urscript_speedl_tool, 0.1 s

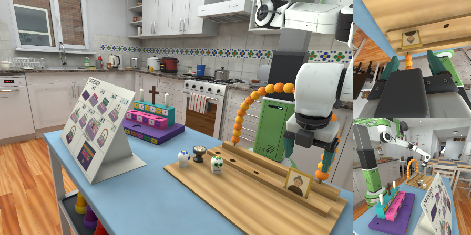R 361 242 457, 30 93 24, -64 1 77, 78. Base. Camera 375, 2 30 95, 100 -6 0

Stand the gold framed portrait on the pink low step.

speedl(in_tool([0.002, -0.001, 0.006, 0.00, 0.00, 0.00]), a=5)
rq_move(44)
set_base([0.000, 0.000, 0.00])
